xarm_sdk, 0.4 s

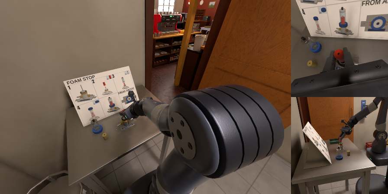R 467 51 112, 66 40 -64, 51 -86 -1, 23. Camera 18 117 580, 70 -33 -63, -43 -91 0
arm.set_servo_cartesian([467.2, 51.3, 111.6, -179.3, -50.5, 30.0])
arm.set_gripper_position(175)

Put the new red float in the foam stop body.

arm.set_servo_cartesian([467.3, 51.6, 100.8, -179.2, -50.6, 29.9])
arm.set_gripper_position(2)
